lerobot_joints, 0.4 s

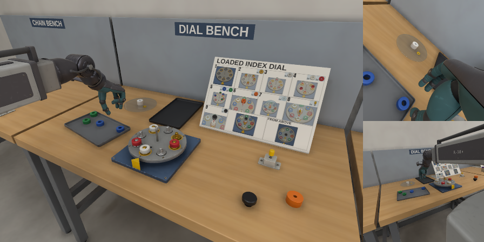R joints -3 87 31 -1 -51 1, 669 44 114, 0 0 -100, 100 4 0, 42, tips 15 19 122, 24 76 123, 6 76 123, -8 31 78, -18 32 70. Torso joints 618. Base. Camera 138 -590 494, 74 45 -50, 50 -86 -3
{"j1.pos": -2.8, "j2.pos": 87.4, "j3.pos": 30.8, "j4.pos": -0.8, "j5.pos": -50.5, "j6.pos": 1.0, "grip.pos": 45, "thumb_x.pos": 15.0, "thumb_y.pos": 19.1, "thumb_z.pos": 121.9, "index_x.pos": 23.8, "index_y.pos": 76.1, "index_z.pos": 122.8, "middle_x.pos": 6.0, "middle_y.pos": 75.9, "middle_z.pos": 122.7, "ring_x.pos": -8.3, "ring_y.pos": 31.4, "ring_z.pos": 78.1, "little_x.pos": -18.0, "little_y.pos": 32.4, "little_z.pos": 70.2, "t1.pos": 617.6, "forward.pos": 0.0, "left.pos": 0.0, "turn_left.pos": 0.0}

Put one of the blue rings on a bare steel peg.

{"j1.pos": -12.4, "j2.pos": 85.0, "j3.pos": 50.9, "j4.pos": -7.6, "j5.pos": -48.9, "j6.pos": 13.0, "grip.pos": 45, "thumb_x.pos": 15.1, "thumb_y.pos": 18.9, "thumb_z.pos": 121.9, "index_x.pos": 23.8, "index_y.pos": 76.4, "index_z.pos": 123.0, "middle_x.pos": 6.0, "middle_y.pos": 76.0, "middle_z.pos": 122.7, "ring_x.pos": -8.3, "ring_y.pos": 31.4, "ring_z.pos": 77.4, "little_x.pos": -18.0, "little_y.pos": 32.5, "little_z.pos": 70.2, "t1.pos": 617.6, "forward.pos": 0.0, "left.pos": 0.0, "turn_left.pos": 0.0}
